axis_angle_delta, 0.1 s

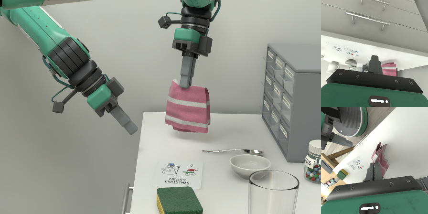R 688 -220 142, -28 -10 -95, 91 28 -30, 3. L 538 -195 57, 48 -43 -76, 67 74 0, 0. Camera -222 -1052 440, 68 68 -28, 71 -70 2

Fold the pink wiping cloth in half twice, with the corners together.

right position: 2.3 0.6 0.1; rotation: 0.32 -0.95 0.05 9.6; gripper: 0.0
left position: 0.0 0.0 0.0; gripper: 0.0
